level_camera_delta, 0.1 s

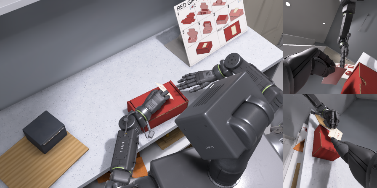R 241 1092 862, -23 97 -1, -97 -23 -6, 24, tips 46 87 62, 22 121 81, 4 126 89, -14 122 82, -33 103 71. L 105 1034 793, 46 44 77, -51 84 -18, 0, tips 13 -33 104, 20 -41 105, 5 -42 105, -9 -35 48, -18 -35 43. Base. Camera 2021, 1 79 61, 100 -1 0

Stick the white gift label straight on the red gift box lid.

R498500501500500500501i500501499m500503496r499500500l500500500 L498500501t501491497i498505499m500504498r500500500l500500500 B500500500
